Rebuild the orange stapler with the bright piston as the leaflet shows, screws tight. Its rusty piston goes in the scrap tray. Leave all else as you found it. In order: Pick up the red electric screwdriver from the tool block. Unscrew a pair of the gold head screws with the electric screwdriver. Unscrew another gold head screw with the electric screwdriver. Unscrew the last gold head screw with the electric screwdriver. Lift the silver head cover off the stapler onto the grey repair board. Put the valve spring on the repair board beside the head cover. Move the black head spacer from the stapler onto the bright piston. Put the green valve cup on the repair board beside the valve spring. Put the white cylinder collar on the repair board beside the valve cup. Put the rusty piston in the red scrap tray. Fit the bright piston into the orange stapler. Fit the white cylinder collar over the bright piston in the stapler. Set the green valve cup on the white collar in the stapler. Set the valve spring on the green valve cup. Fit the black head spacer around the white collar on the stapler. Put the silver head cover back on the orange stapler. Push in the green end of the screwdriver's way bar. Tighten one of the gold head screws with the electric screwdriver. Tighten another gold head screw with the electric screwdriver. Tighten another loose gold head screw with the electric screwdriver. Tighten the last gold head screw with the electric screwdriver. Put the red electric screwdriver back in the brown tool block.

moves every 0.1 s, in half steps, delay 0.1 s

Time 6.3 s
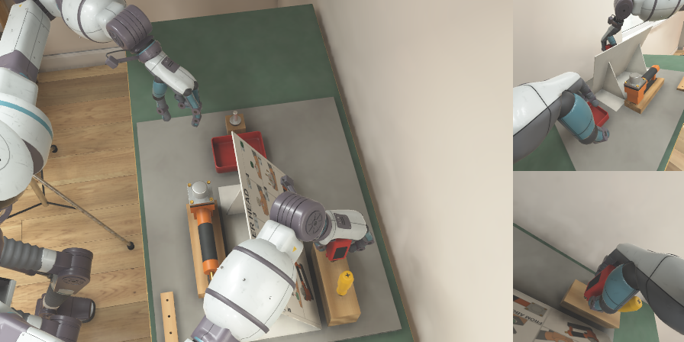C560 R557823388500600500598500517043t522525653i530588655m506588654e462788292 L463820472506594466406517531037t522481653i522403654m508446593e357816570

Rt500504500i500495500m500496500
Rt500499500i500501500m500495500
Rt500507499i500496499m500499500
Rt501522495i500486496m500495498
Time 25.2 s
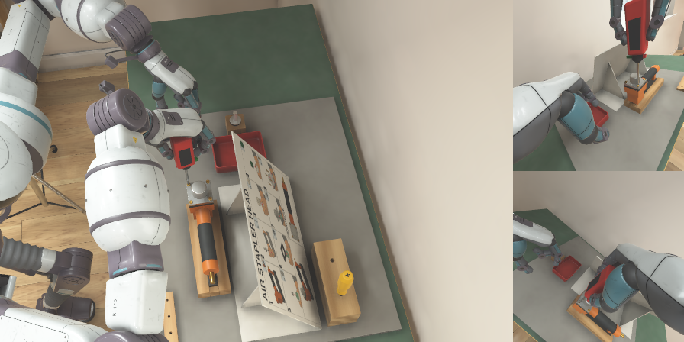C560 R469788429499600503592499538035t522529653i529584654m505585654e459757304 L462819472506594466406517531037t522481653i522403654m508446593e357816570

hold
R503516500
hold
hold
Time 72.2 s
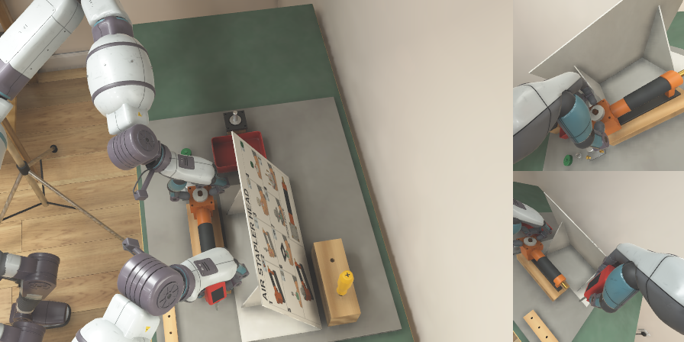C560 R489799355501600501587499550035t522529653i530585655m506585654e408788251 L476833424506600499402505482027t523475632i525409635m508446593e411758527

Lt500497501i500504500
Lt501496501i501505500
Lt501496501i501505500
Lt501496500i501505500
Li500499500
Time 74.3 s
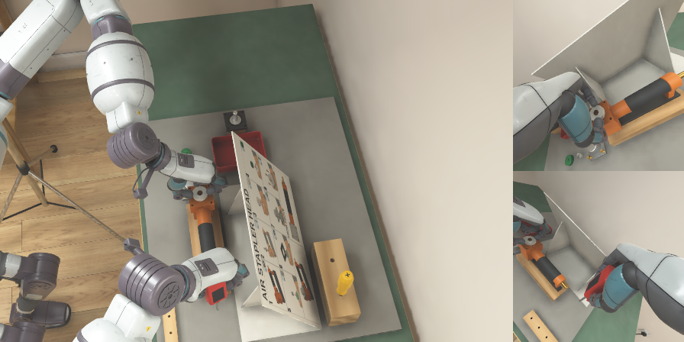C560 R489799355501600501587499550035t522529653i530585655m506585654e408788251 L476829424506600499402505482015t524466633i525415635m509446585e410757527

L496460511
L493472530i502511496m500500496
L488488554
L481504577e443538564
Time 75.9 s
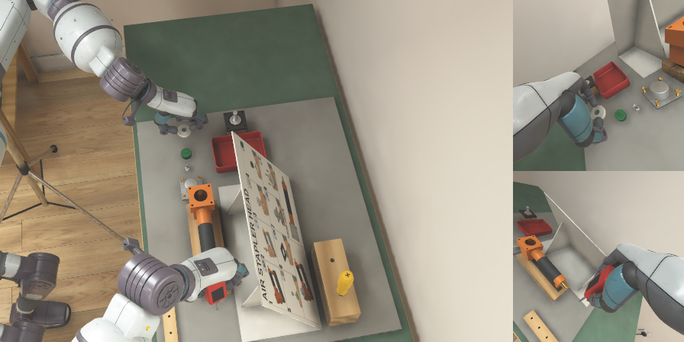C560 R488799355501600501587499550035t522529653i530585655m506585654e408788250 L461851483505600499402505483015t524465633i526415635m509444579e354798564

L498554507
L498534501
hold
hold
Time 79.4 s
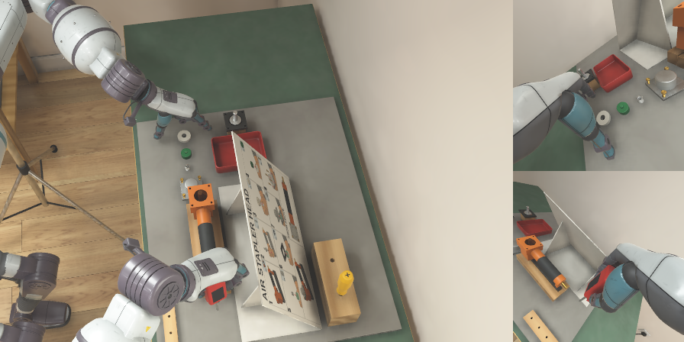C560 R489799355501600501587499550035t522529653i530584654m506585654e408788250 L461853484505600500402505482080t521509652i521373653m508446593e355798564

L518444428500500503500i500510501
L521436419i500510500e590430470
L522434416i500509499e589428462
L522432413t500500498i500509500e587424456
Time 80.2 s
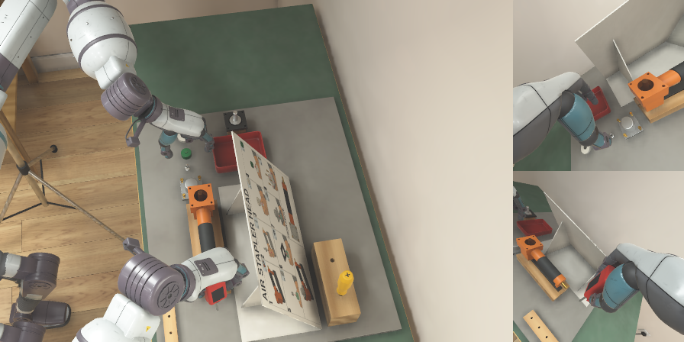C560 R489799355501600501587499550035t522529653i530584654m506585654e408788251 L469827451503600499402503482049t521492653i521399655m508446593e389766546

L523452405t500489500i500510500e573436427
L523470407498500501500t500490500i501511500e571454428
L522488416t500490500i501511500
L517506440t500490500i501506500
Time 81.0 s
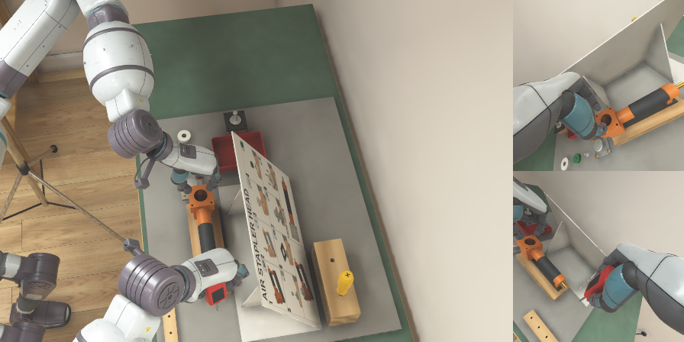C560 R489799355501600501587499550035t522529653i530584654m506585654e408788251 L477822424501600499402501482014t521467653i523419655m509446593e409753526

L498500501t500498500m500500501
Lt500496499i500503499m500500499
L500508500t500501501i500499500m500500499
Rt504537488i500476492 L499520498t500499500
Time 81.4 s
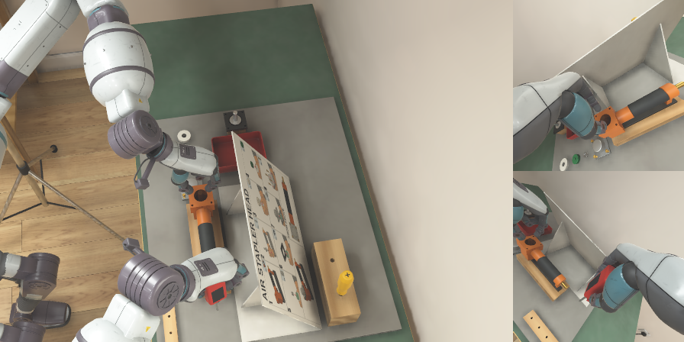C560 R489799355501600501587499550035t522529653i530584654m506585654e408788250 L477822424502600498402501482011t522465652i524422654m509446592e409754526

L497526500t500496499i500504499
L498526501t501488497i501512497m500500496
L500518500t500500501i499500500m500500501
Li499494502
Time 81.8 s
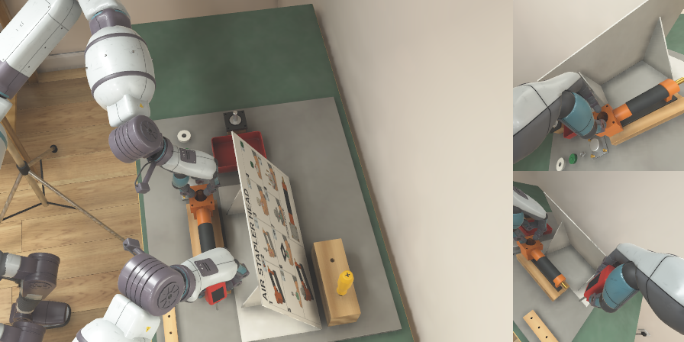C560 R489799355501600501587499550035t522529653i531584654m506585654e408788250 L477827424502600499402501482002t522459651i524428653m509446590e410755526

Li498491502
L498500501i499496501
Lt499500500i500501500
Lt500496500i501505500
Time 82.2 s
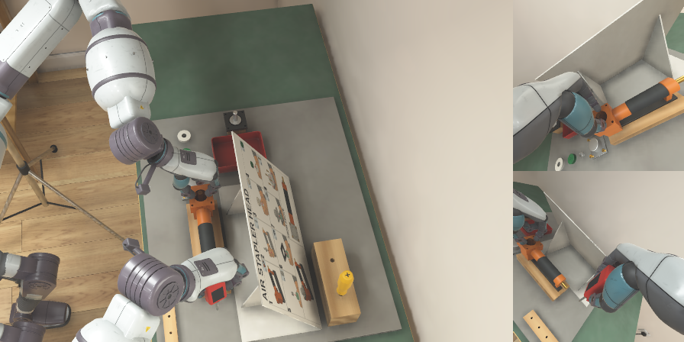C560 R489799355501600501587499550035t522529653i531584654m506585654e408788250 L476827424502600498402501482010t522463653i523420655m509446593e410755526

Lt500494500i501506500
Li501506500
Lt500495500i501506500
Lt500495500i501506500
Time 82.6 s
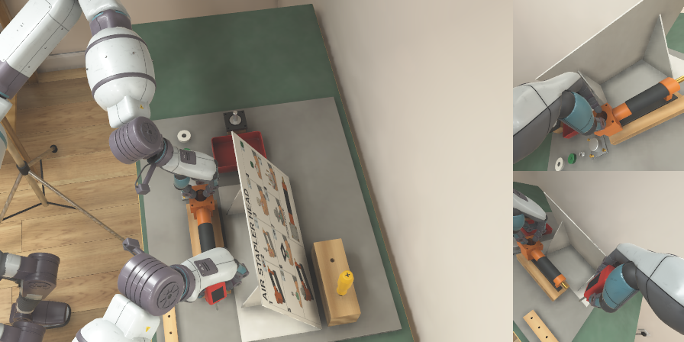C560 R489799355501600501587499550035t522529653i531584654m506585654e408788250 L476827424502600498402501482003t522459654i524425655m509446593e410755526

L500502500t499495500
Lt500498499i500504499
Lt500494497i501507497m500500497
Lt501491497i502511496m500501496
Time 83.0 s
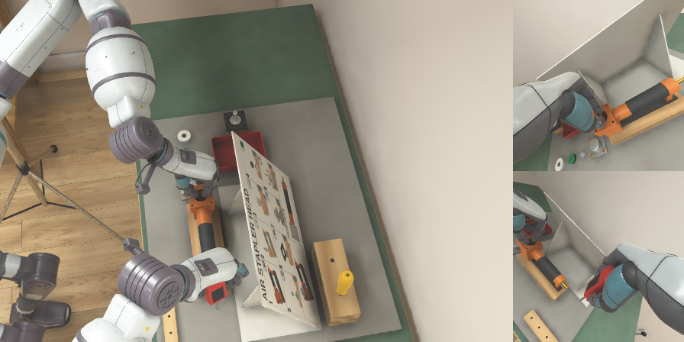C560 R489799355501600501587499550035t522529653i531584654m506585654e408788250 L477827424502600498402502482000t522456654i524428656m509446593e410755526

Lt501490497m500501496
L500490500m500500496
L500472500m500500496e496496501
L500446500t501494498i500507498m500500496e490486500
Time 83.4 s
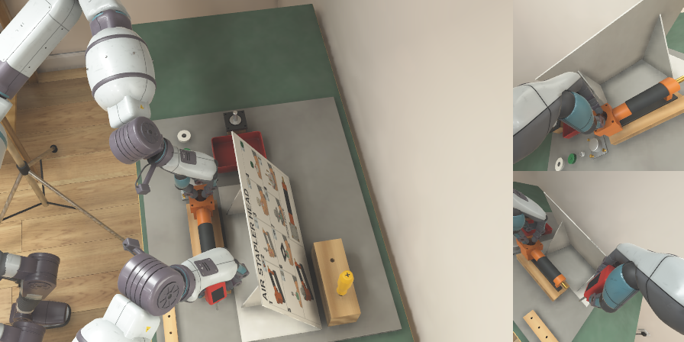C560 R489799355501600501587499550035t522529653i531584654m506585654e408788251 L477826424502600498402501482000t521456653i525429655m509446588e409755526

L500424500t501496499i500504499m500500496e484476499
L498416501
L495426504m500499498
L488446517500498497500m500499500
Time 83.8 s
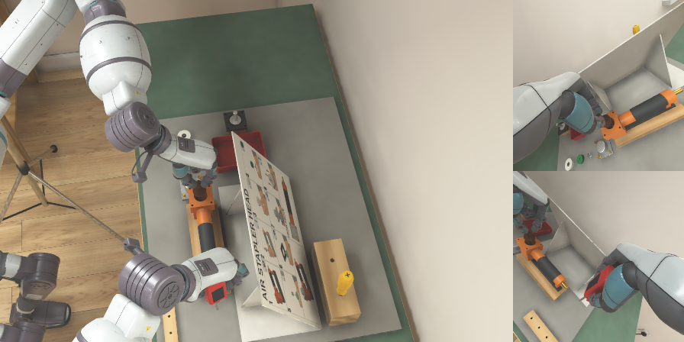C560 R489799355501600501587499550035t522529653i531584654m506585654e408788251 L476810424502600498402502482000t521456653i524429655m509446583e405749527

L475472537502496493500
L459492561504496489500e451522552
L446500578505494486500
Rt505537488m500485494 L441510578504494485500t502495499
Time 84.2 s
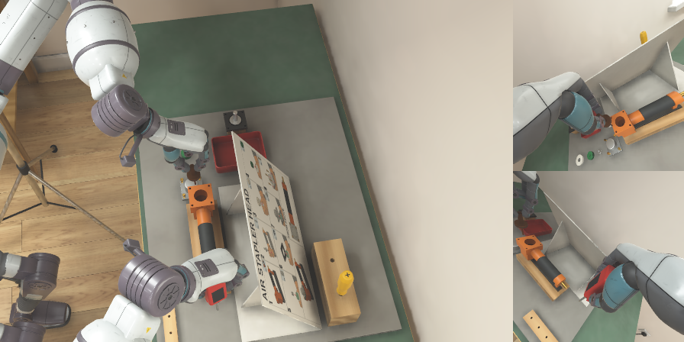C560 R489799354501600501587499550035t522529653i531584654m506585654e408788250 L470805433508600500402508480000t521456653i524429655m509445583e395752537

L442522566505494486500t502494499i501506498
L467532553506494488500t502493498i501507498m500500498
L507536542506494488500t501492498i501508498m500500497
L545542533505494486500i501509497e504536515
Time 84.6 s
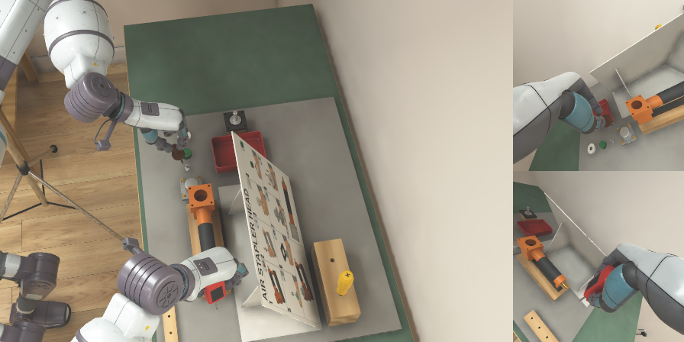C560 R488799355501600501587499550035t523529653i531584655m506584654e408788250 L461810447519598504405519476000t522456653i524429655m509445582e385761546

L571544531504494485500t501495499i500506498e518534504
L584548532504494485500t502494498i501507498e523528497
L590548532505492484500t502492498i501507498m500499499e528524497
L589546531504492482500t502491497i501508497
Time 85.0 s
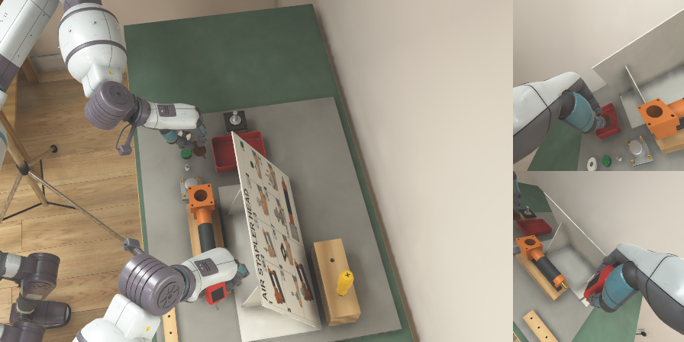C560 R489799355501600501587499550035t523529653i531584655m506584654e408788250 L475818453527596507408528472000t521456653i524429655m509445580e388766547

L586544530504494482500t502490497i502510497
L572538526504496485500m500500499
L552528519503496488500
L530514510
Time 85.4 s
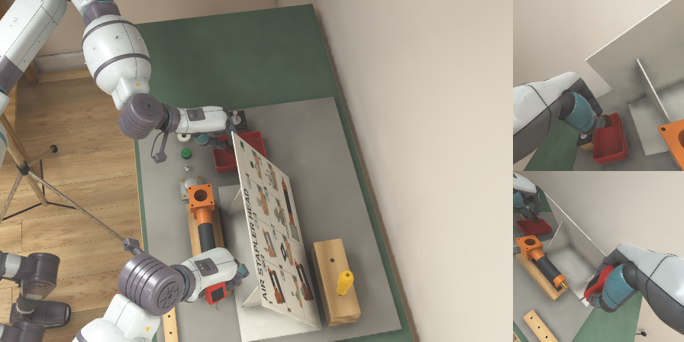C560 R489799355501600501587499550035t523529653i531584655m506584654e408788251 L494828461537592512414539469000t522456653i525429655m509444579e395770544

hold
Lt502492498i501508497
L500500500500500497500t501495499i500505498
Lt501496499i500504498m500501502
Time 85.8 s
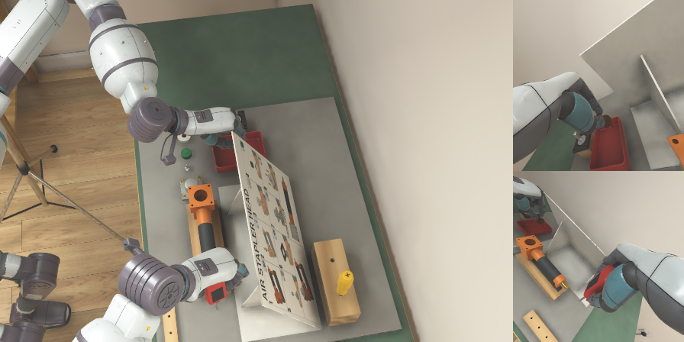C560 R489799355501600501587499550035t523529653i531584655m506584654e408788251 L497829462540591513415542468000t522456653i525429655m509444579e396771544

Li500504499m500501503
Rt503537488 Lm500501504
L500510500
L500528500498498501500
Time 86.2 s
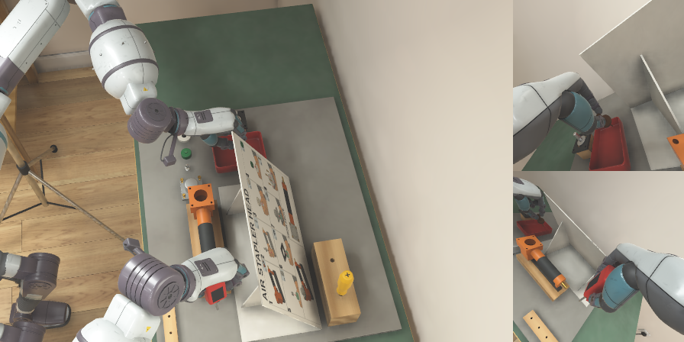C560 R489799355501600501587499550035t523529653i531584655m506584654e408788251 L497829462540591513415542468000t522456653i524428655m509445582e396771544

L500544500
L500548500
L500540500
L498526504e502516503
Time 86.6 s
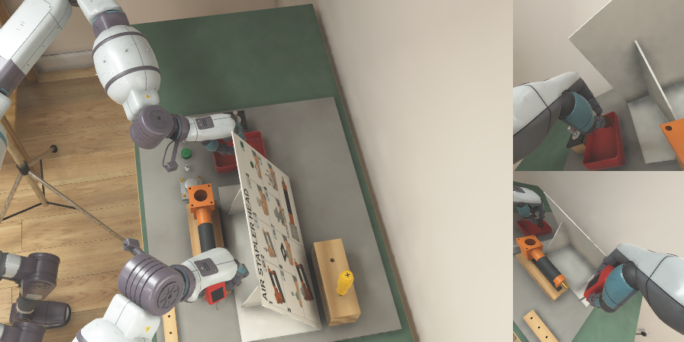C560 R489799355501600501587499550035t523529653i531584655m506584654e408788251 L497839462539591513415541467000t522456653i524428655m509445583e398774543

L495514514e488518514
L492508529
L489508541
L489512546
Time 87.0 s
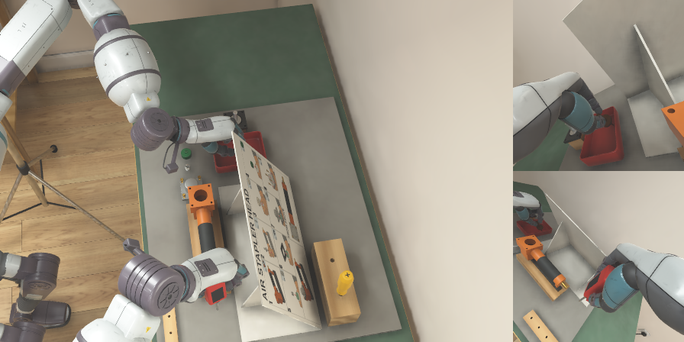C560 R489799355501600501587499550035t523529653i531584655m506584654e408788251 L496842466539591513415541467000t522456653i524429655m509445583e393777547

L493516543
L497518535
Rt502537488 L497514522
Lt499498499i500503499m500500501
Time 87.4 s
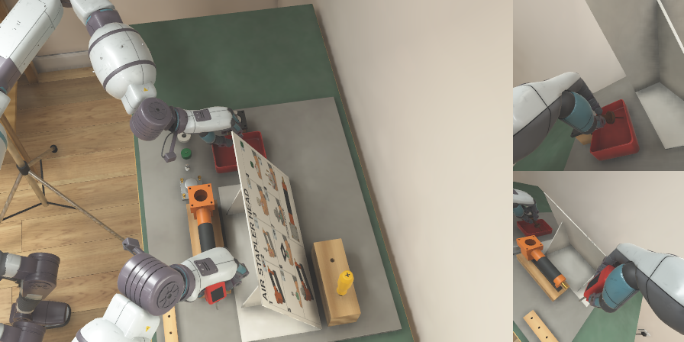C560 R489799355501600501587499550035t523529653i531584655m506584654e408788251 L495845474540591513415541467000t522454653i524431655m509445583e388781551

Lt499498499i500503499m500500501
Lt499502501i500499501m500500510
Lt499500501i500501501
Lt499499501i500502501
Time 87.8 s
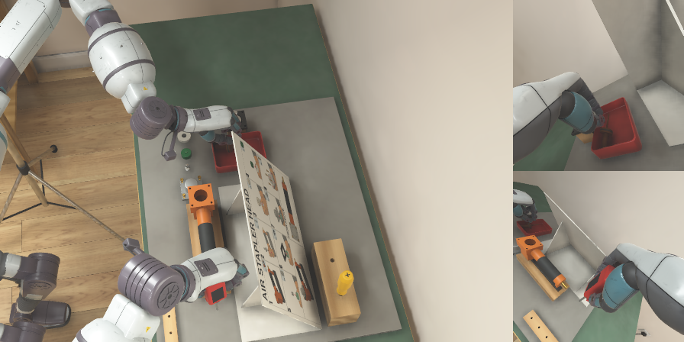C560 R489799355501600501587499550035t523529653i531584654m506584654e408788251 L494845474540591513415542467000t522453652i525432655m509446589e387781552

Lt500501500i500501500
L500500500t500505500i499493499
L500502500t500508500i499489499
Lt500510501i498482501
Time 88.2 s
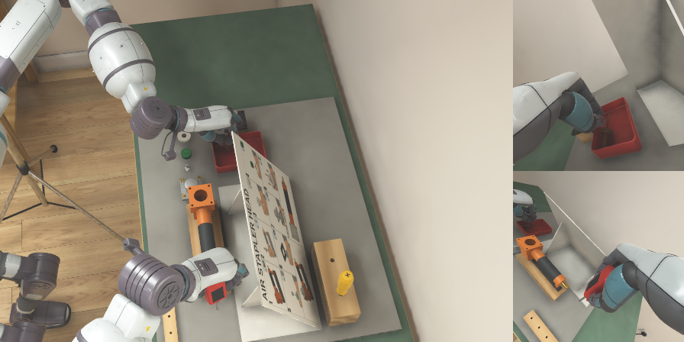C560 R489799355501600501587499550035t523529653i531584654m506584654e408788251 L494846475540591513415542467000t521456653i525432655m509445593e387781552

Lt500510500i498488500
hold
Lt500504500
Li500499500
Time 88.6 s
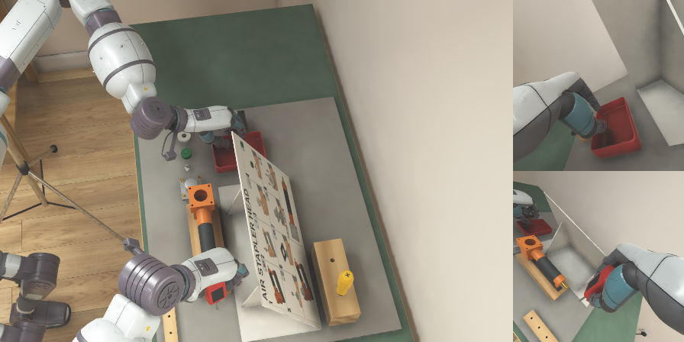C560 R489799355501600501587499550035t523529653i531584654m506584654e408788251 L494846475540591513415541467014t521466653i523418655m509445593e387782552

hold
hold
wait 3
L500482500
L500460500
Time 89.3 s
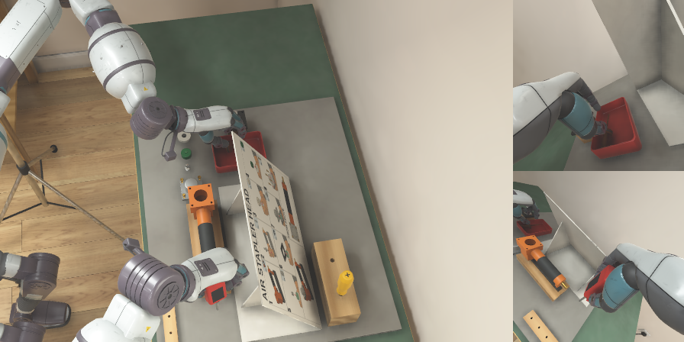C560 R489799355501600501587499550035t523529653i531584654m506584654e408788251 L494846475539591513415541467016t521467653i523417655m509445593e387781552

L499444506500502503500
L501442514499504508500
L505456526496506518500
L507476540494510525500
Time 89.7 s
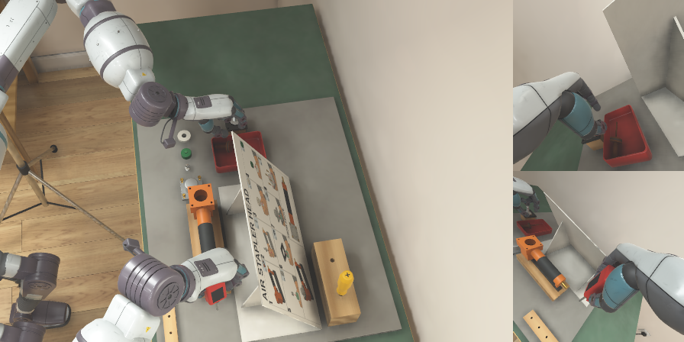C560 R489799355501600501587499550035t523529653i531584654m506584654e408788251 L495834477534594510412535469016t521467653i523417655m509445593e382778553

L510486550493512530500
L510486553491512532500e476506511
L509484548491512532500e485502506
L508488544492512529500e492500503
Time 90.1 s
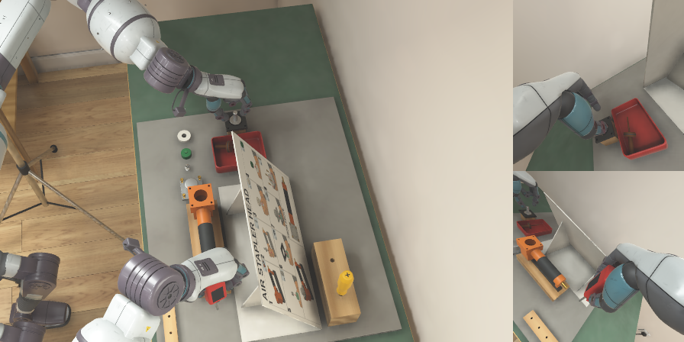C560 R489799355501600501587499550035t523529653i531584654m506584654e408788251 L495832486515599503404515475016t521467653i523417655m509445593e377778555

L507500532494510522500
L505516519497506512500
L502520509499502506500
hold
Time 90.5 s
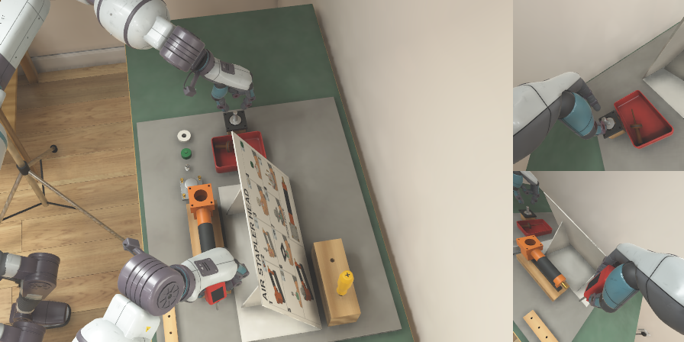C560 R489799355501600501587499550035t523529653i531584654m506584654e408788251 L496833492501600499402501481016t521467653i523417655m509445593e377779555

hold
L498498501
hold
hold
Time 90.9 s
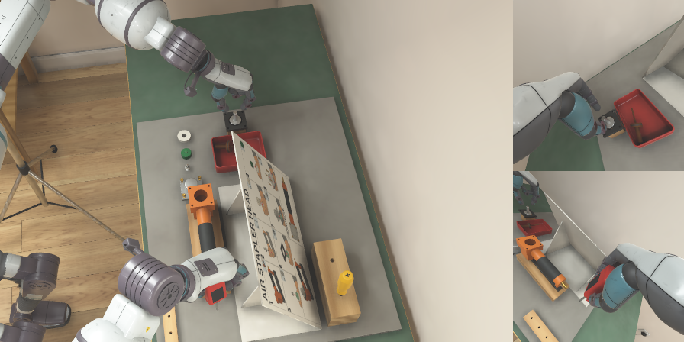C560 R489799355501600501587499550035t523529653i531584654m506584654e408788251 L496834492501600499402501481016t521467653i523417655m509445593e377779556

L500514500499500498500t500498500i500501500
L500528500t501495499i501505499m500500499
L497534500499502498500t500498500i500502500
L497526500t500497499i500503499
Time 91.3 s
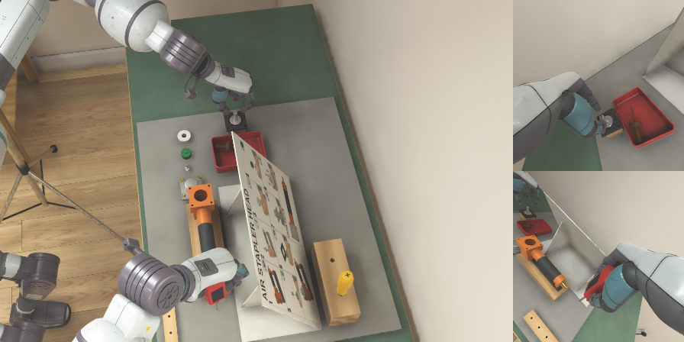C560 R489799355501600501587499550035t523529653i531584654m506584654e408788251 L496838492502600498402502482011t522464653i523420655m509445593e376780556

L500514500t500495499i500505499m500500498
L500504500t500501500i500499500m500500501
Lt500502501i500498501
hold
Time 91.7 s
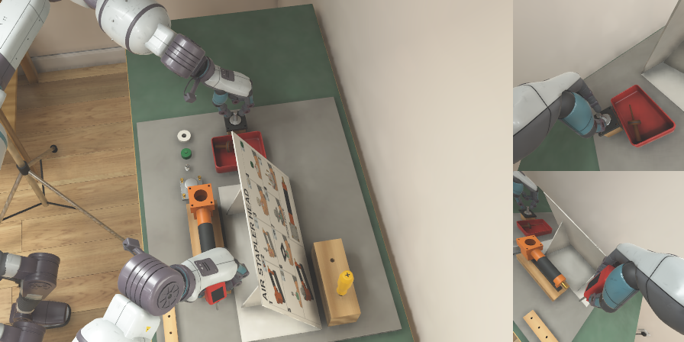C560 R489799355501600501587499550035t523529653i531584654m506584654e408788251 L496840492502600498402502482010t521463653i523420655m509445593e376781556

Lt500500501i500500501
Lt500495500i500504500
Lt500494500i500506500
Lt500494500i501507500
Lt500495500i501506500
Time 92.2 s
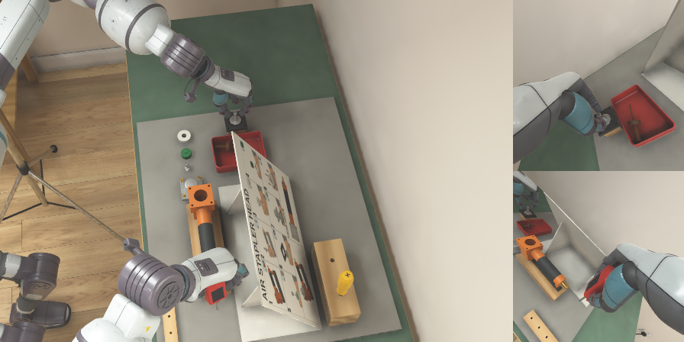C560 R489799355501600501587499550035t523529653i531584654m506584654e408788251 L496840492502600498402502482005t521460654i524424655m509445593e376781556

Lt500495500i501506500
Lt500497500i500502500
Lt500496498i500505498m500500499
Lt500493497i501508497m500500496
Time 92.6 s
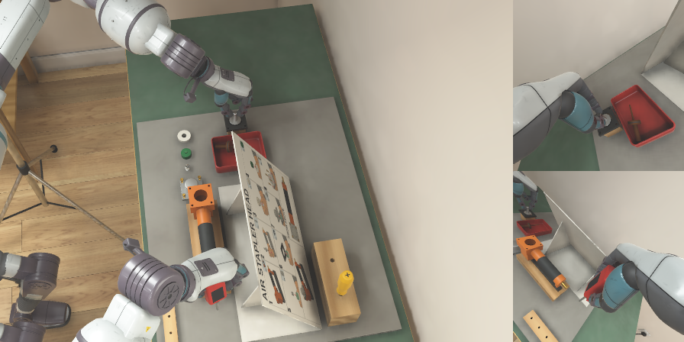C560 R489799355501600501587499550035t523529653i531584654m506584654e408788251 L496840492502600498402502482000t521457654i524428656m509445593e376781556

Lt501490496i502511496
L500498500m500500496
L500484500m500500496
L500464500m500500496
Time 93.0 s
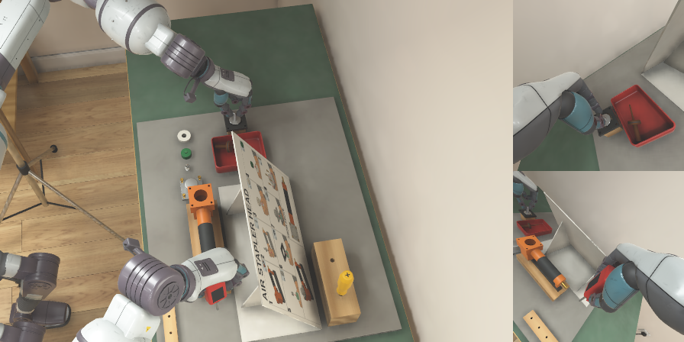C560 R489799355501600501587499550035t523529653i531584654m506584654e408788251 L496840492502600498402502482000t521456653i524429655m509445588e376781556

L499442498t501491498m500500496
L498428497
L491432484m500500496
L483442470
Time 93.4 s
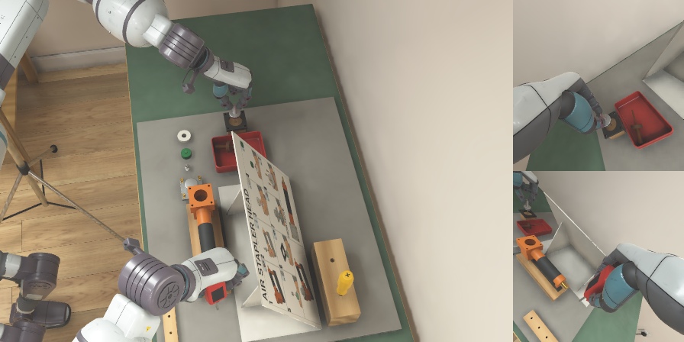C560 R489799355501600501587499550035t523529653i531584654m506584654e408788251 L496829492503600498402502482000t521456653i524429655m509445584e376778556

L472448453i501509497m500500496e505480494
L462448436e510476490
Rt501537488 L457446427e515470486
L455442424
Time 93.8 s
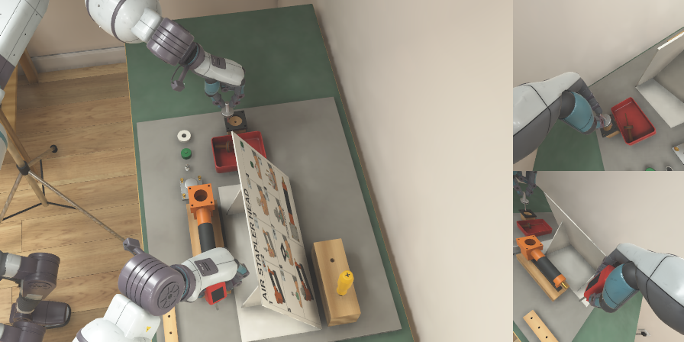C560 R489799355501600501587499550035t523529653i531584654m506584654e408788251 L490818482503600498402502482000t521456653i524429655m509445580e377773554

L455444424
L457446420m500499499
L462454413
L467466407500500500500e535446461
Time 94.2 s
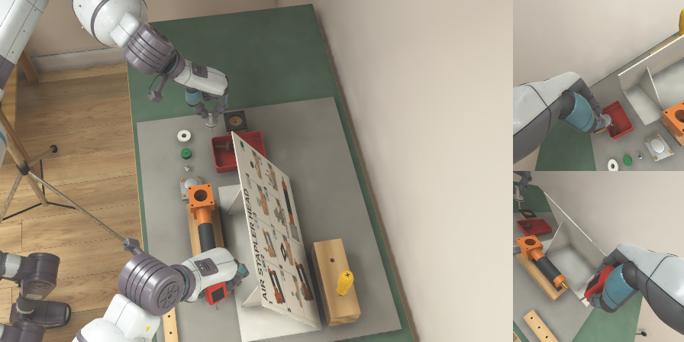C560 R489799355501600501587499550035t522529653i531584654m506585654e408788251 L480804463503600498402503482000t521456653i524429655m509444579e382761548

L476482403e545448453
L485498398e553448445
L495510398e558450438
L499518400e559456435
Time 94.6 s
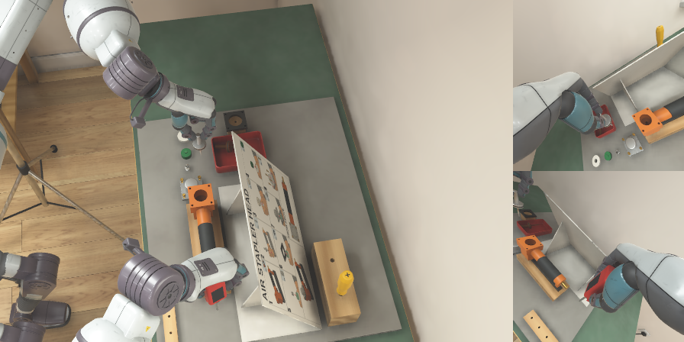C560 R489799355501600501587499550035t522529653i531584654m506585654e408788251 L476801442503600499402503482000t521456653i524429655m509444579e393749536

L500520414e552466440
L501522432e542478453
L500532460497500500500e529494473
L500542483e518508491
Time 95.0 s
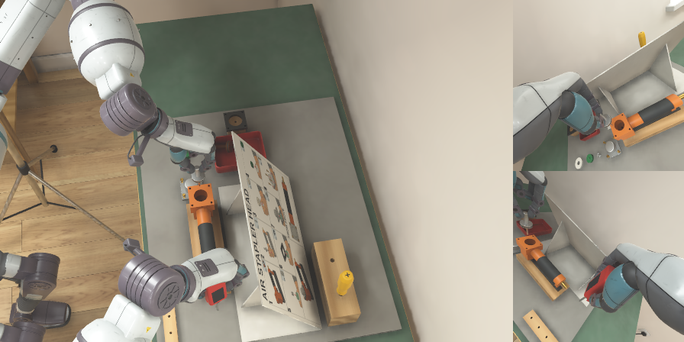C560 R489799354501600501587499550035t522529653i531584654m506585654e408788251 L476806425503600499402502482000t521456653i524429655m509444579e402744526

Rt503537488 L499544496e514516499
L500538500
L500522500
L498508501
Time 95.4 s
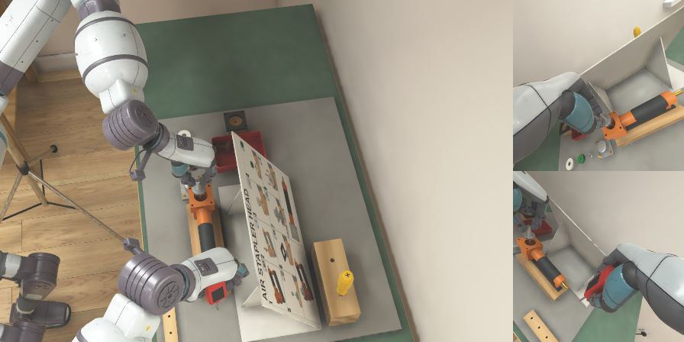C560 R489799355501600501587499550035t522529653i531584654m506585654e408788251 L476814424503600498402502482000t521456653i524429655m509444579e405747525

hold
hold
L503506500
L503514500501500502500
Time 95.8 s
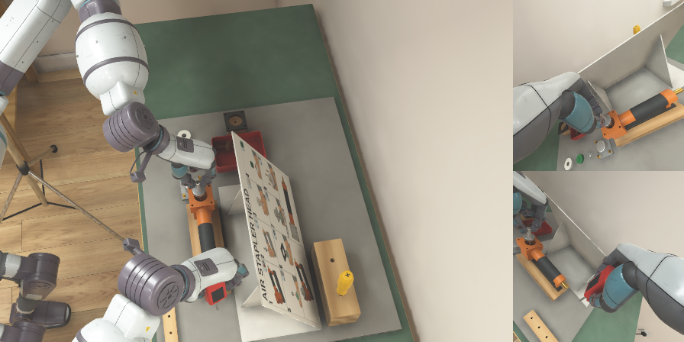C560 R489799355501600501587499550035t522529653i531584654m506585654e408788251 L476815424503600498402502482000t521456653i524429655m509444579e405747526

L503516500t502490497
L500512500
L500512500
L498514501
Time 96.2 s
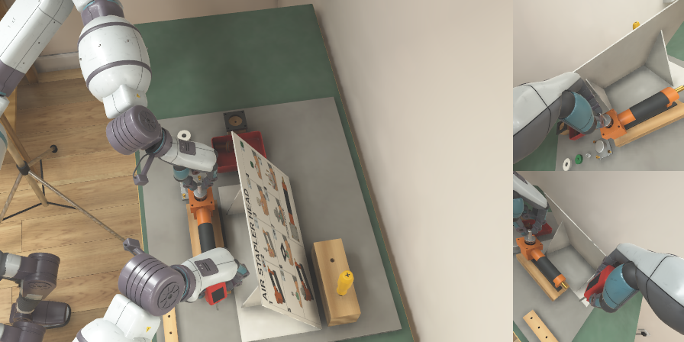C560 R489799355501600501587499550035t522529653i531584654m506585654e408788250 L477818424502600498402502482000t522456653i524429655m509444579e406747525

L498514501
L500514500
Rt504538488 L500522500
L500532500
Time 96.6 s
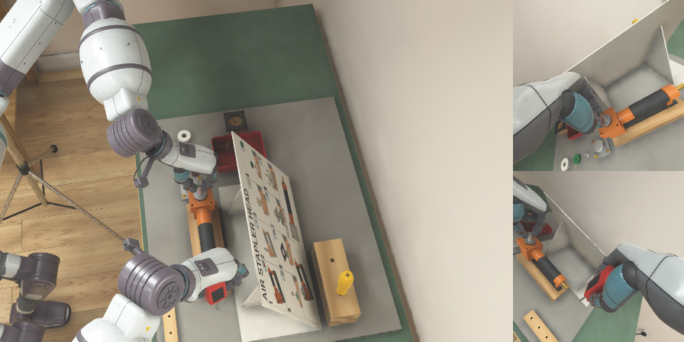C560 R489799355501600501587499550035t522529653i531584654m506585654e408788251 L477821424502600498402502482000t522456653i524429655m509444579e407749525

L500532500
L500524500
L497512500
hold
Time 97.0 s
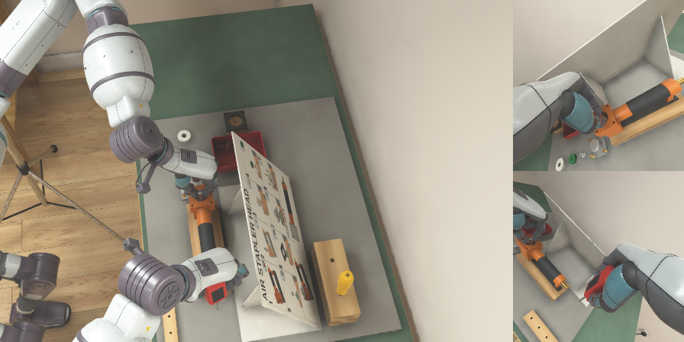C560 R489799355501600501587499550035t522528653i531584654m506584654e408788251 L477827424502600498402502482000t522456653i524429655m509444579e408750525

hold
hold
L501504502t501493498i501507498
Lt500498499i500502499e502508503
Lt500501500i500499500
